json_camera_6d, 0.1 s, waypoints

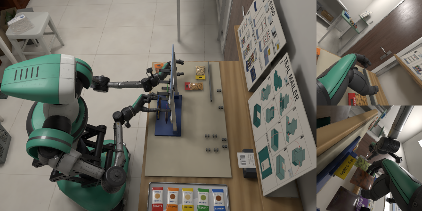R 0 -11 1422, 99 0 -11, 6 -83 56, 52, tips 15 11 124, 23 77 125, 6 78 125, -10 43 56, -22 41 51. L 132 -213 1531, 100 -1 -9, -4 83 -56, 65, tips 15 -6 124, 24 -86 125, 6 -87 125, -10 -41 66, -21 -39 59. Base. Camera 2079, -7 -57 -82
{"right": {"position": [0.000, -0.011, 1.422], "rotation": [0.088, 0.561, 0.823, 0.060, -0.828, 0.557], "gripper": 0.052, "thumb": [0.015, 0.011, 0.124], "index": [0.023, 0.077, 0.125], "middle": [0.006, 0.078, 0.125], "ring": [-0.010, 0.043, 0.056], "little": [-0.022, 0.041, 0.051]}, "left": {"position": [0.132, -0.213, 1.531], "rotation": [-0.080, -0.558, -0.826, -0.038, 0.830, -0.557], "gripper": 0.065, "thumb": [0.015, -0.006, 0.124], "index": [0.024, -0.086, 0.125], "middle": [0.006, -0.087, 0.125], "ring": [-0.010, -0.041, 0.066], "little": [-0.021, -0.039, 0.059]}, "base": [0.000, 0.000, 0.000]}

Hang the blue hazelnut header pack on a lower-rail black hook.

{"right": {"position": [0.015, -0.013, 1.428], "rotation": [0.087, 0.562, 0.822, 0.059, -0.827, 0.559], "gripper": 0.037, "thumb": [0.016, 0.024, 0.124], "index": [0.023, 0.071, 0.125], "middle": [0.006, 0.073, 0.124], "ring": [-0.010, 0.043, 0.056], "little": [-0.021, 0.041, 0.052]}, "left": {"position": [0.131, -0.212, 1.532], "rotation": [-0.080, -0.558, -0.826, -0.038, 0.830, -0.557], "gripper": 0.065, "thumb": [0.015, -0.007, 0.124], "index": [0.024, -0.087, 0.125], "middle": [0.006, -0.086, 0.126], "ring": [-0.010, -0.040, 0.065], "little": [-0.021, -0.039, 0.060]}, "base": [0.000, 0.000, 0.000]}
